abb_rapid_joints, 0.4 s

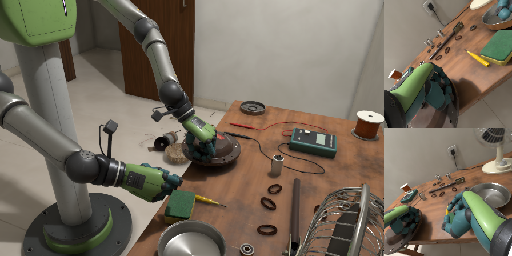R joints 45 17 -32 34 110 -40 -20, 731 -152 821, 8 86 -51, 100 -7 3, 5, tips 18 33 107, 18 61 108, 6 44 74, -10 40 66, -22 39 59. L joints 59 2 -81 41 23 -46 64, 720 16 766, 9 1 -100, -100 -3 -9, 0, tips 18 -35 106, 19 -55 108, 6 -43 68, -10 -41 60, -21 -40 55. Camera 1103 -649 1318, -47 73 -50, 84 54 1
T_ROB_R: MoveAbsJ [45.0,17.4,-31.9,33.8,109.7,-40.1,-20.1], vmax, fine, tool0;
T_ROB_R: g_MoveTo 4.7;
T_ROB_R: Set_thumb [17.6,32.7,106.8];
T_ROB_R: Set_index [17.9,61.0,107.9];
T_ROB_R: Set_middle [6.4,43.6,74.0];
T_ROB_R: Set_ring [-10.2,40.5,65.5];
T_ROB_R: Set_little [-21.8,39.1,59.3];
T_ROB_L: MoveAbsJ [58.9,1.7,-80.7,40.9,23.3,-46.0,64.4], vmax, fine, tool0;
T_ROB_L: g_MoveTo 0.0;
T_ROB_L: Set_thumb [18.0,-35.1,106.1];
T_ROB_L: Set_index [19.5,-54.6,107.9];
T_ROB_L: Set_middle [6.3,-43.4,67.7];
T_ROB_L: Set_ring [-9.5,-41.3,60.3];
T_ROB_L: Set_little [-21.4,-40.4,54.6];

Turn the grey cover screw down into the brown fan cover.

T_ROB_R: MoveAbsJ [45.1,17.3,-31.9,33.8,109.7,-40.1,-20.1], vmax, fine, tool0;
T_ROB_R: g_MoveTo 4.8;
T_ROB_R: Set_thumb [17.7,31.8,106.8];
T_ROB_R: Set_index [18.0,61.4,107.8];
T_ROB_R: Set_middle [6.3,43.6,73.7];
T_ROB_R: Set_ring [-10.2,40.5,65.7];
T_ROB_R: Set_little [-21.6,39.0,59.2];
T_ROB_L: MoveAbsJ [60.7,6.1,-84.3,41.4,44.3,-31.3,34.3], vmax, fine, tool0;
T_ROB_L: Set_thumb [18.4,-35.5,106.3];
T_ROB_L: Set_index [19.6,-54.8,108.3];
T_ROB_L: Set_middle [6.3,-43.2,67.5];
T_ROB_L: Set_ring [-9.3,-41.0,60.2];
T_ROB_L: Set_little [-21.7,-40.7,54.7];
